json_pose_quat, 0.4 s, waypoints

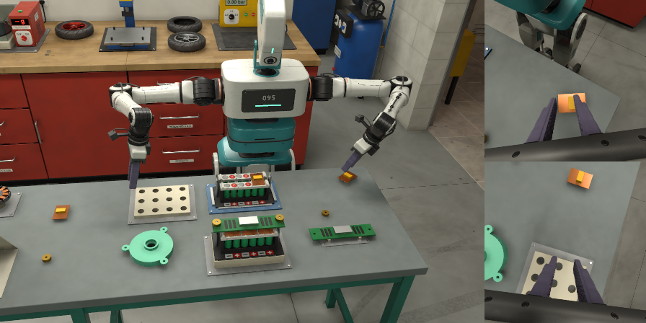R 347 -514 108, 3 -20 -98, -99 -16 0, 35. L 280 314 72, -29 -24 -93, -63 78 -1, 36. Base. Camera 1621 -345 1094, -80 14 -58, 14 99 4
{"right": {"position": [0.347, -0.514, 0.108], "rotation": [0.067, 0.758, -0.644, 0.077], "gripper": 0.035}, "left": {"position": [0.280, 0.314, 0.072], "rotation": [0.178, 0.326, -0.926, 0.067], "gripper": 0.036}, "base": [0.000, 0.000, 0.000]}

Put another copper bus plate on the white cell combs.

{"right": {"position": [0.364, -0.668, 0.083], "rotation": [0.108, 0.720, -0.675, 0.117]}, "left": {"position": [0.277, 0.326, 0.069], "rotation": [0.191, 0.289, -0.936, 0.058]}}
